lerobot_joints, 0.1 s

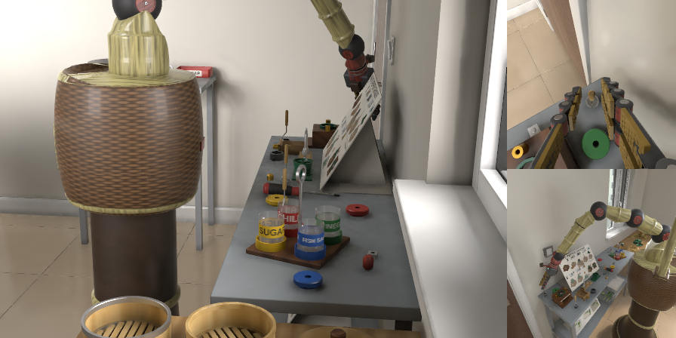R joints -34 62 6 74 63 15 96, 700 537 108, 28 47 -84, 86 -51 1, 30. Torso joints 424. Camera 472 -1832 603, -7 96 -29, 100 7 1
{"j1.pos": -34.5, "j2.pos": 62.1, "j3.pos": 6.0, "j4.pos": 73.7, "j5.pos": 62.9, "j6.pos": 14.8, "j7.pos": 96.2, "grip.pos": 23, "t1.pos": 423.7}

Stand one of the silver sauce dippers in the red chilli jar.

{"j1.pos": -34.5, "j2.pos": 62.1, "j3.pos": 6.1, "j4.pos": 73.6, "j5.pos": 63.0, "j6.pos": 14.8, "j7.pos": 96.2, "grip.pos": 0, "t1.pos": 423.7}
